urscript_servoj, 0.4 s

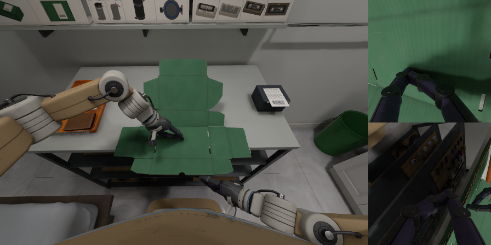R joints 15 49 -89 132 21 -39 20, 226 -73 762, 45 64 -62, 36 50 79, 0, tips 0 20 140, 0 29 158. L joints 67 19 -74 88 -72 -13 58, 390 43 790, 2 -43 -90, 3 90 -43, 0, tips 0 -25 137, 0 -32 156. Torso joints 452. Base. Head 0 54. Camera 95 -1 1311, 59 0 -81, 0 -100 0
servoj([0.2627, 0.8566, -1.5499, 2.3125, 0.3747, -0.6844, 0.3435]) # right
rq_move(255) # right
set_thumb([0.000, 0.020, 0.140]) # right
set_index([0.000, 0.029, 0.158]) # right
servoj([1.1716, 0.3341, -1.2933, 1.5423, -1.2559, -0.2307, 1.0077]) # left
rq_move(255) # left
set_thumb([0.000, -0.025, 0.137]) # left
set_index([0.000, -0.032, 0.156]) # left
set_torso([0.452])
set_base([0.000, 0.000, 0.0000])
set_head([-0.0017, 0.9441])

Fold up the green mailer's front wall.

servoj([0.5809, 0.9185, -1.5446, 2.4532, -0.0207, -0.8253, 0.7754]) # right
set_thumb([0.000, 0.031, 0.130]) # right
set_index([0.000, 0.019, 0.157]) # right
servoj([1.1705, 0.3184, -1.3103, 1.5233, -1.2638, -0.2469, 1.0126]) # left
set_thumb([0.000, -0.033, 0.131]) # left
set_index([0.000, 0.000, 0.150]) # left
set_base([0.000, 0.000, 0.0001])
